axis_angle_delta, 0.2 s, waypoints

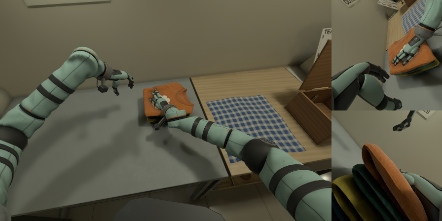R 584 118 25, 39 24 -89, 76 46 46, 25, tips 46 87 62, 22 120 81, 4 129 85. L 549 256 168, 7 9 -99, -79 62 0, 52, tips 12 -7 105, 18 -72 105, 3 -72 105. Base. Head 8 46. Camera 121 13 596, 62 10 -78, 14 -99 -1

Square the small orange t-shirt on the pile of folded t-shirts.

right position: 0.0 0.0 0.7; rotation: -0.59 0.49 0.64 0.1; gripper: 2.4; thumb: 0.0 0.0 0.0; index: 0.1 0.0 0.0; middle: 0.0 0.0 0.0
left position: 0.0 0.0 0.0; thumb: 0.0 0.0 0.0; index: 0.0 0.1 0.0; middle: 0.0 0.0 0.0
base: 0.0 0.0 0.0
head: -0.1 0.0
